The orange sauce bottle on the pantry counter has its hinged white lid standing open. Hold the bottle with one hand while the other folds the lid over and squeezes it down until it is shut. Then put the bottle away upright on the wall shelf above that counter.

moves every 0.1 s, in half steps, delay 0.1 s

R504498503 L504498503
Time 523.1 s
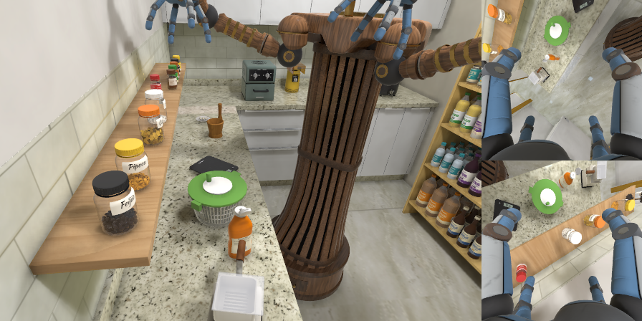C530 R446529529498591459413478455195t500390679i609500679m500609679r391500679e462523644 L590521471458591492511514598196t500610679i610500679m500390679r390500679e704516462

Rt500509504i495500502m500495502r505500502
Rt500544512i477502509m500477509r523501509
Rt500583508i450504512m499450512r550502512
Rt500609487i439505510m499439510r561503510
Rt500593472i444503503m499443503r556503503
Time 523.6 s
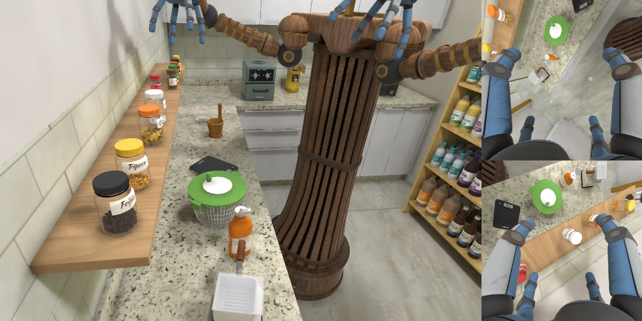C530 R447529529498591459413478455108t500451691i579503689m500579689r421501689e462523644 L590521471458591492511514598196t500610679i610500679m500390679r390500679e704516462

Rt500554474i466502499m500466499r534502499
Rt500520487i488501499m500489499r511501499
Rt500506495i497500498m500498499r500500499
Rt500495504i494498490m500491490r506499490
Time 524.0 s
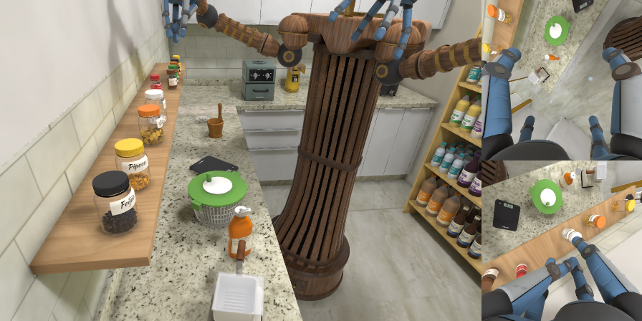C530 R447529529498591459413478455000t500524664i538505691m499538691r462504691e462523644 L590521471458591492511514598196t500610679i610500679m500390679r390500679e704516462

Rt500487509i490496469m501491468r510497469
Rt500481512i497495450m501495449r504497449
Ri505497456m501506453r495497453
Ri510498472m501499468r492499476
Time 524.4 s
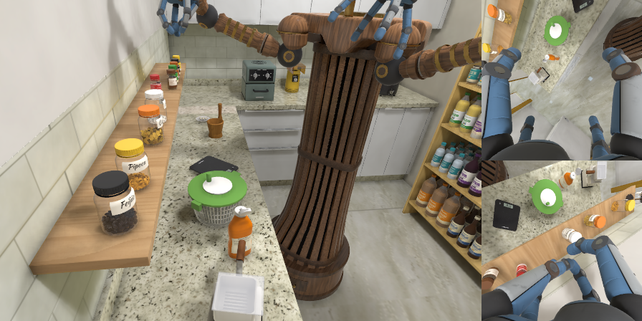C530 R447529529498591459413478455000t500513671i525501651m500529655r474501651e462523644 L590521471458591492511514598196t500610679i610500679m500390679r390500679e704516462

Rt500491505i507500493m500504488r495500490
Ri504500496m500503496r497500496
Lt500499500i499500500m500501500r501500500
R504502499500502500500r498500499 L500504500t500494500i494500500m500506500r506500500
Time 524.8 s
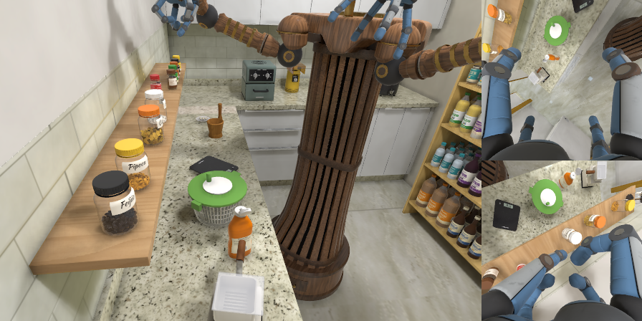C530 R447529529498591459413478455013t500500678i534500634m500533633r467500632e462523644 L590521471458591492511514598196t500610679i610500679m500390679r390500679e704516462

R509506493500504498500 L496512497498500502500t500488500i488500500m500512500r512500500
R517514482499506496500 L493524495497502504500t500489500i488500500m500512500r512500500
R522522473499510494500 L487538490497504506500t500491500i489500500m500511500r511500500
R529532462499514490500 L480554485495504507500t500494500i489500500m500511500r511500500
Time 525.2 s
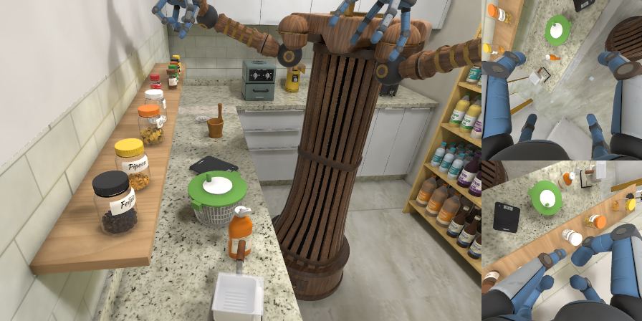C530 R449532526498591459411480459015t500500679i534500632m500534633r466500632e461524641 L588525470457590491512515598175t500598679i597500679m500403679r403500679e704520460

R537540451498518488500e494510471 L474566480493504509500t500495500i489500500m500511500r511500500
R544548443498522486500 L469578478492506511500t500495500i489500500m500511500r511500500
R549554438498524484500 L465588477492506513500t500493500i489500500m500511500r511500500
R549558434498526484500 L465592477490506515500t500492500i490500500m500510500r510500500
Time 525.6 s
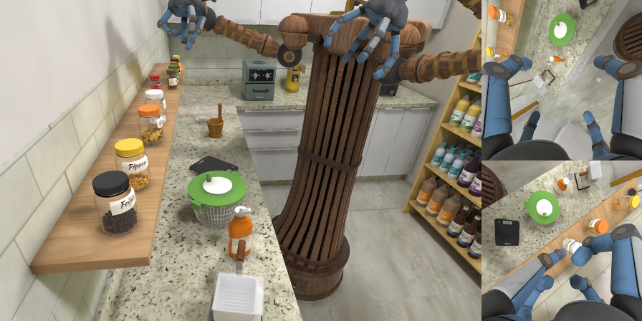C530 R456542515501591459404489473015t500500679i534500632m500534633r466500632e459527635 L581541465450586489515521597155t500590679i584500679m500416679r416500679e705533455

R549558434498526484500e492516453 L463594475490506515500t500491500i495500500m500505500r505500500
R551558434498526484500e494516453 L465594477490506513500t500491500i496500500m500504500r504500500
R549560436498526484500e495520449 L464594479490506513500t500499500i499500500m500501500r501500500
R547562438498526482500e495526447 L464594479490506513500t500495500i484500499m500516499r516500499
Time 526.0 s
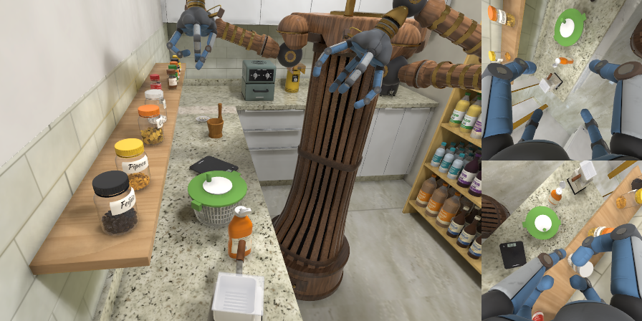C530 R467555499504591458400501493015t500500679i534500632m500534633r466500632e458530625 L572562459442580486517529594137t500580679i577500679m500423679r423500679e706552452

R547562438498524482500e496528443 L463596479490506515500t500500499i499500500m500501500r501500500
R545562435498524482500e498528443 L463596479488506515500t500497500i498500500m500502500r502500500
R545562435498526484500e500528441 L464596479488506513500t500498500i507500500m500493500r493500500
R545564437500526484500e502530442 L466598479488504513500
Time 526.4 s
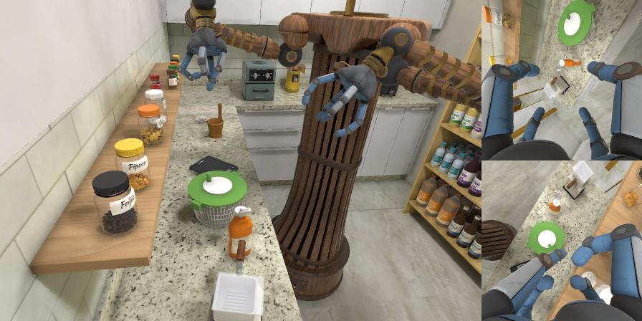C530 R477569485509590457402515512015t500500679i534500632m500534633r466500632e458536613 L563583454434573483518538591131t500578679i572500679m500428679r428500679e706572452

R543566439500526482500e504530440 L466598481488504513500
R540566441500526482500 L468598482488504513500
R540568441500526482500 L468598484488504513500
R540570441500524482500 L466600483488504513500
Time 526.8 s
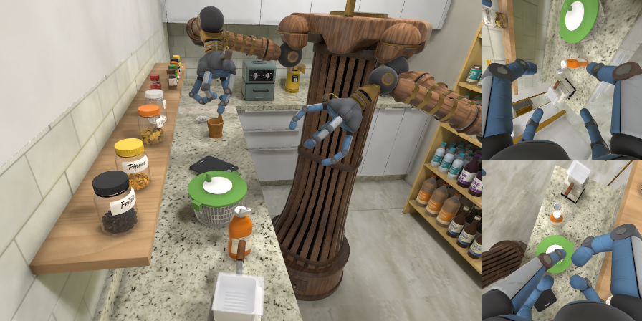C530 R486584470512589456409528531015t500500679i534500632m500534633r466500632e459542601 L555604449426565480517547587132t500576679i575500679m500425679r425500679e706593456

R536572442500524484500e510542443 L466600483488504513500
R534574444500526482500e511540445 L468602484488504511500
R534574444500526482500e516542442 L471602488488502511500
R531572450502524484500 L473598488491502509500
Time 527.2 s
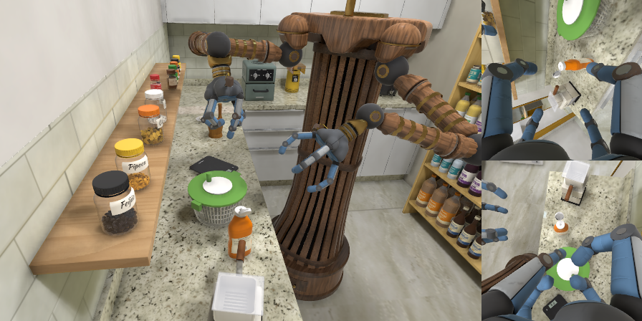C530 R495600457516588455422539549015t500500679i534500632m500534633r466500632e462550589 L547626446420556478516555582132t500576679i575500679m500425679r425500679e704612464

R524568455502522486500 L475588489493502507500
R519558462500518486500 L479574491493500505500
R516548472500516488500 L482562496495500503500
R510534483501512494500e511520475 L488544498498500502500e489516509
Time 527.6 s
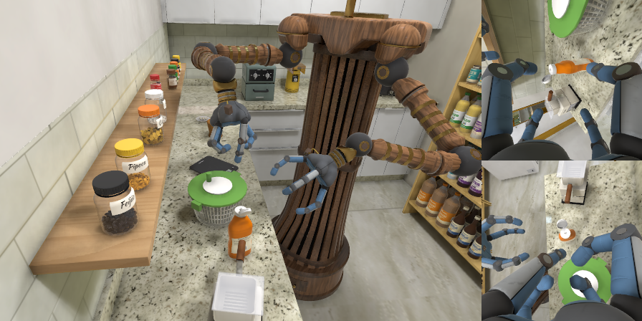C530 R500615447519587455435546560015t500500679i534500632m500534633r466500632e464560581 L541644443417551476514560579132t500576679i575500679m500425679r425500679e702624470

R508522489501506496500e509510481 L494528499e488516511
R505508497498504498500e506510489 L498514500e489514509
R502502502e503510494 L500506502e492506501
L499500504e495498495
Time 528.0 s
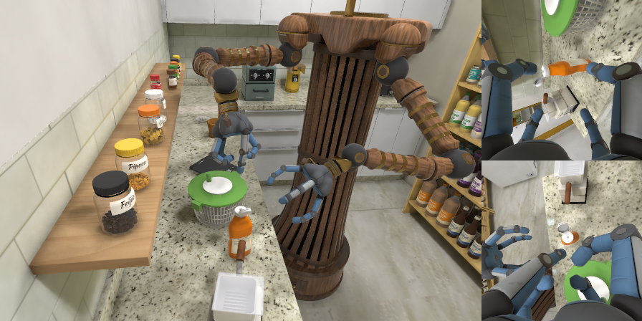C530 R502619444519587454439547564015t500500679i534500632m500534633r466500632e465561579 L540650442417550476514561578132t500576679i575500679m500425679r425500679e701627472

Le495498495
hold
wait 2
R501496506 L501496504
hold
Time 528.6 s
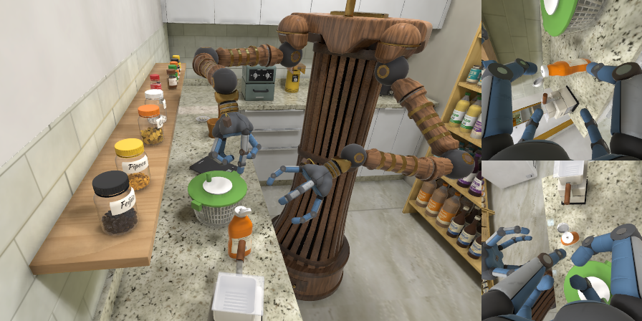C530 R502619444519587454439548564015t500500679i534500632m500534633r466500632e465561579 L540650443417550476514561578132t500576679i575500679m500425679r425500679e701627472

hold
L499498504
hold
Li501500500m500499500r499500500
R500500502 L496504501
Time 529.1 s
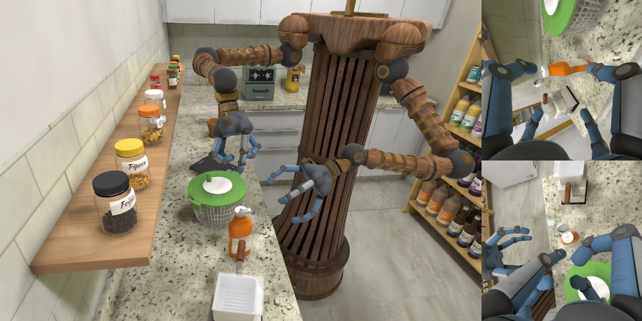C530 R502619444519587454439548564015t500500679i534500632m500534633r466500632e465561579 L540649443417550476514561578132t500576679i576500679m500424679r425500679e701627472

R500504500 L488512498498502500500
R500510498 L479524493498504500500
R499516496 L471534490500506500500
R499520494 L463544487500508502500
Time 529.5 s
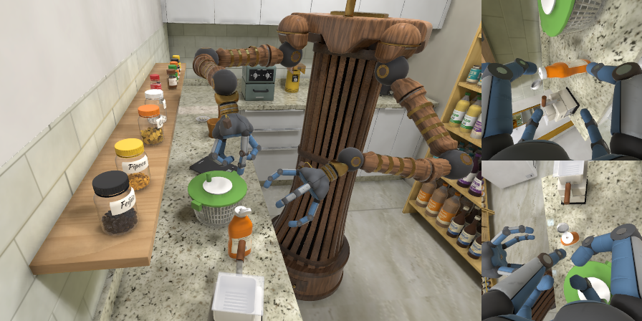C530 R501621443519587454439548564015t500500679i534500632m500534633r466500632e465562578 L535655441417550478516561578133t500576679i576500679m500424679r424500679e698626470

R499522494 L460548484500508502500
R499520494 L459548486500508500500
R499520494 L461548487500508500500
R499518496e508512483 L465542487500506500500
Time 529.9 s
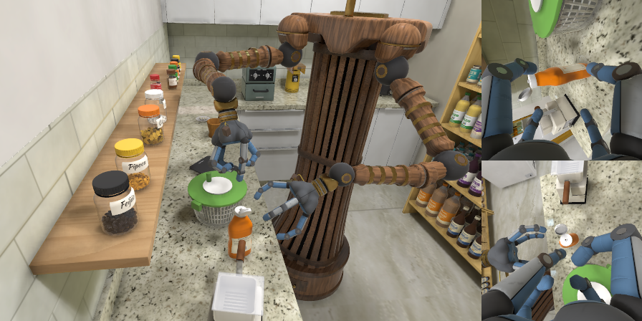C530 R501626441519587454439548564015t500500679i534500632m500534633r466500632e466566577 L526666438415550483521561576133t500576679i576500679m500424679r424500679e690624465

R498516498e508510485 L469534490500506500500
R500508498e506506489 L478524495e468488484
R502504500 L488514498498502500500e477498489
L496506501
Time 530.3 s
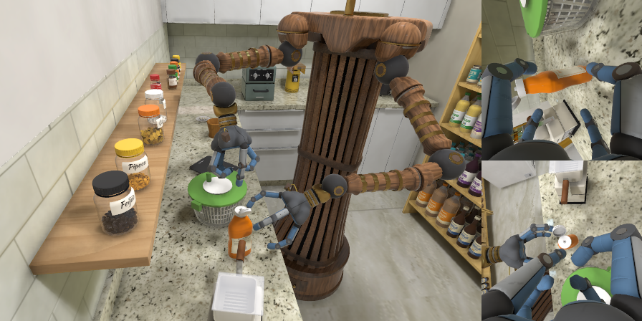C530 R501630440519587454439547564015t500500679i534500632m500534633r466500632e467566576 L521672436415550486523561576133t500576679i576500679m500424679r424500679e684622463

hold
hold
hold
R500500502 L494502501t500497500i496500500m500504500r504500500
L488508500t500495500i495500500m500505500r505500500
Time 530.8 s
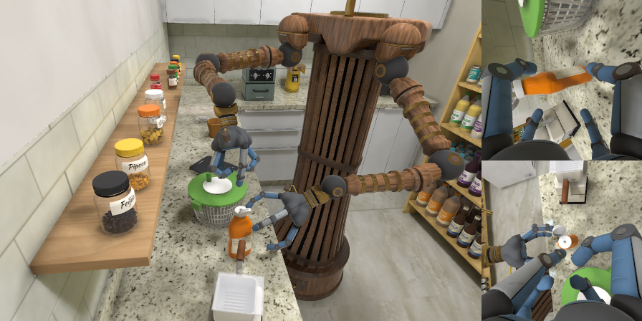C530 R501629440519587454439548564015t500500679i534500632m500534633r466500632e467566576 L521672435415550486523561575133t500576679i576500679m500424679r424500679e683622462

L480514501500498500500i495500500m500505500r505500500
L472518498t500495500i495500500m500505500r505500500
L466520499500498500500t500495500i495500500m500505500r505500500
L466522497t500495500i495500500m500505500r505500500
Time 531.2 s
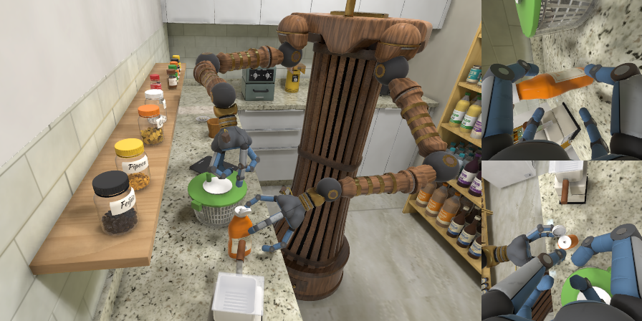C530 R501629440519587454439548564015t500500679i534500632m500534633r466500632e467566576 L515676435415550485523561576121t500570679i570500679m500430679r430500679e677625463

R502498500 L468520498t500495500i495500500m500505500r505500500
R505496495 L470516496t500495500i495500500m500505500r505500500
R508494487 L476514499t500495500i495500500m500505500r505500500
R511494481 L480510499t500495500i495500500m500505500r505500500
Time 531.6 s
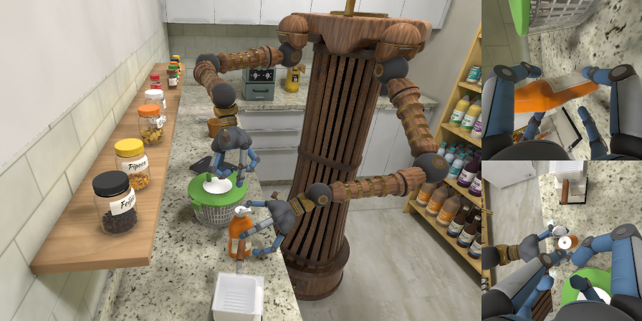C530 R501629439519587454439548564015t500500679i534500632m500534633r466500632e468566574 L508681433415550485523561576109t500564679i565500679m500435679r435500679e669626463

R514494474 L488506498t500495500i495500500m500505500r505500500
R517496466 L492504501t500495500i495500500m500505500r505500500
R520496458 Lt500495500i495500500m500505500r505500500
R520498456e536502446 Lt500495500i495500500m500505500r505500500
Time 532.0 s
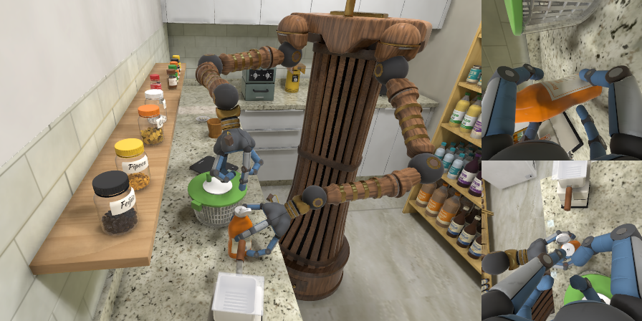C530 R504629431520587454439548564015t500500679i534500632m500534633r466500632e473567566 L505682433415550485522561576097t500558679i559500679m500441679r441500679e667626462

R518506458e535502452 Lt500495500i495500500m500505500r505500500
R515512462 Lt500495500i495500500m500505500r505500500
R514516468 Lt500495500i495500500m500505500r505500500
R514516474 Lt500495500i495500500m500505500r505500500
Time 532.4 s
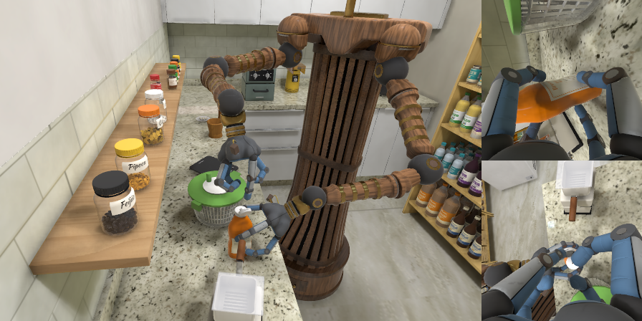C530 R508631422520587454439547564015t500500679i534500632m500534633r466500632e479568557 L506682433415550485522561576086t500552679i553500679m500447679r447500679e667627462

R511518481 L499498504t500499500i495500500m500505500r505500500
R506516487 Li495500500m500505500r505500500
R505512495 Li495500500m500501500r505500500
R502508498 Li495500500m500499500r505500500
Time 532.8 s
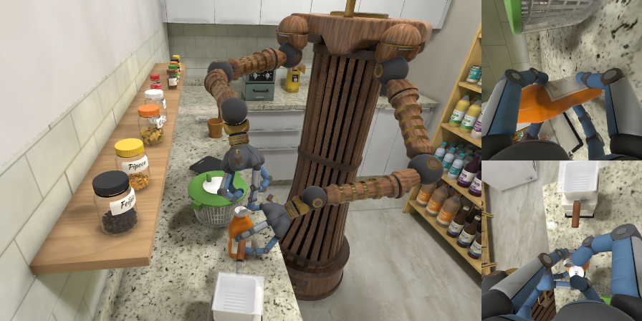C530 R510635417519587454439547564015t500500679i534500632m500534633r466500632e482570554 L506682433415550485522561576081t500551679i548500679m500451679r453500679e667627463

Li500499500r505500500
Li501500500r505500500
Lt500498499i498500499m500502499r501500499
Lt500493498i490500497m500509497r507500497
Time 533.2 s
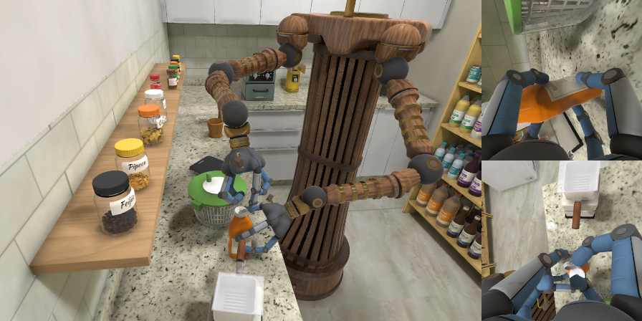C530 R510636417519587454439548564015t500500679i534500632m500534633r466500632e483571554 L505682433415550485522561576078t500549679i545500678m499451678r457500678e667627463

Lt500489497i483500495m500516496r514500495
Lt500487496i481500493m501519494r518500493
R501500504 Li482500494
R501508506
R499516506 Lr516501494
R497526506
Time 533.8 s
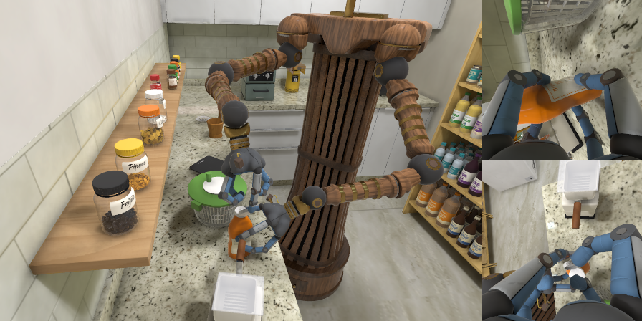C530 R510637417519587454439547564015t500500679i534500632m500534633r466500632e483572554 L505682433415550485522561576075t500547678i544501678m499453678r458499678e667627462

R497534510e507520493 Li483499495
R495530520e497514506
R492518529
R489502535
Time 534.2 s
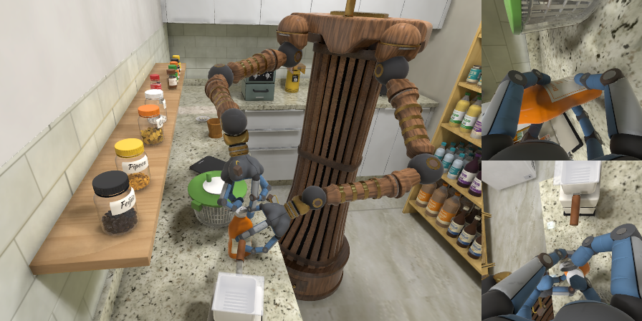C530 R509644419519587454439547564015t500500679i534500632m500534633r466500632e480574557 L506682433415550485522561576075t500547678i544501678m499453678r458499678e667626463

R489492537
R487488537t500501500 Li483498494r516502494
R487488537
R489492537
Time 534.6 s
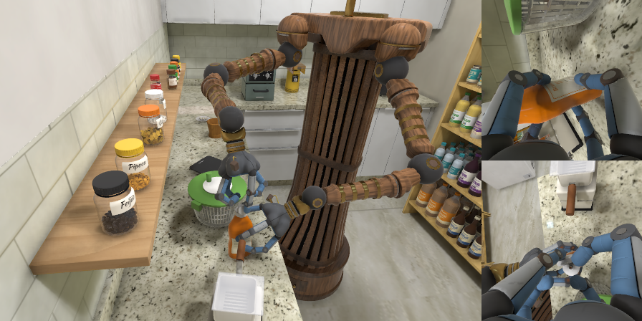C530 R506643426519586453439548564015t500499679i534500632m500534633r466500632e475574564 L506682433415550485522561576075t500547678i544500678m499453678r458499678e667626463

R489498537
R489508535e487504518
R490514531
R491516523
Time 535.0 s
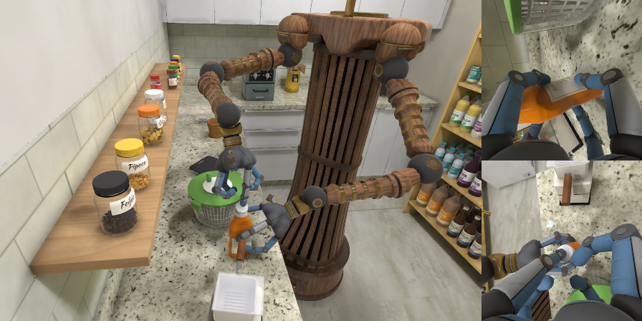C530 R504644433519587454439548564015t500500679i534500632m500534633r466500632e471574570 L505682433415550485522561576075t500547678i544500678m499453678r458500678e667626463

R496516516
R499520510
R501526508t500501499
R501536506
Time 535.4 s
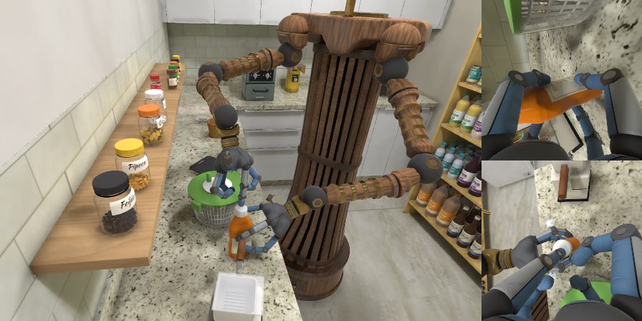C530 R503646436519586453440549563017t500497680i534500632m500534633r466500632e470576572 L506682433415550485522561576075t500547678i544500678m499453678r458500678e667626463

R501546504
R502550502t500505497
R502554500t500506497 Li483497494r516503494
R502556498t500507496
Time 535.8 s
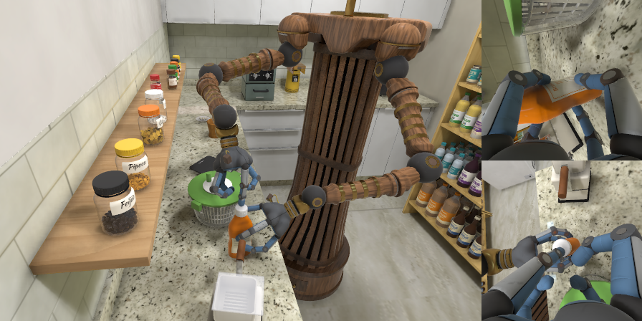C530 R502646437520585451440550562019t500496681i534500632m500534633r466500632e470578573 L506682434415550485522561576075t500547678i544500678m498453678r458500678e666626462

Rt500507496e513508480
Rt500508496
Rt500508495
R502554500t500509495 Lt500486495i480497492m503519493r520502492
